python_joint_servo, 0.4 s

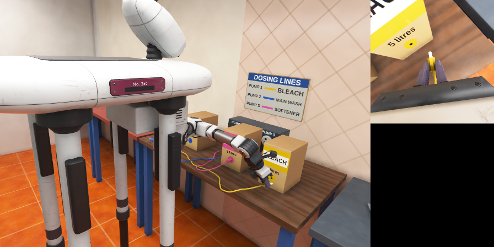R joints -36 83 95 137 131 85 -78, 632 -223 68, 51 -21 -83, -39 -92 -1, 16. Torso joints 674. Base. Camera -277 -638 624, 65 70 -30, 74 -67 5
arm.servo_j([-0.634, 1.446, 1.652, 2.385, 2.291, 1.490, -1.366])
arm.gripper.move(0.016)
torso.move(0.674)
base.move(0.000, 0.000, 0.000)

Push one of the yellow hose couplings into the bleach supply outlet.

arm.servo_j([-0.545, 1.412, 1.639, 2.313, 2.317, 1.718, -1.675])
arm.gripper.move(0.000)
